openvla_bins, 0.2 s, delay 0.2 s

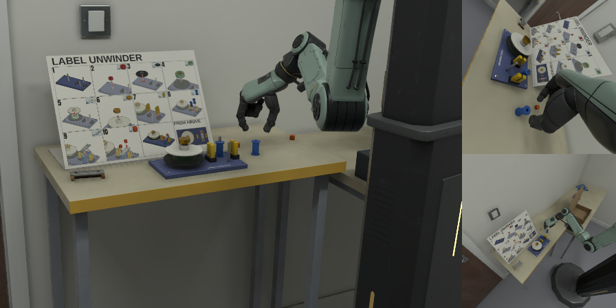R 70 -77 1675, -2 82 57, -100 -6 5, 23, tips 19 27 148, 20 86 150, 8 52 89, -13 48 79. Base. Camera 1372, 4 -95 -31

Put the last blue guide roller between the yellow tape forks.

128 128 128 128 128 128 51 128 128 128 128 128 128 128 128 128 128 128 128 128 128 128
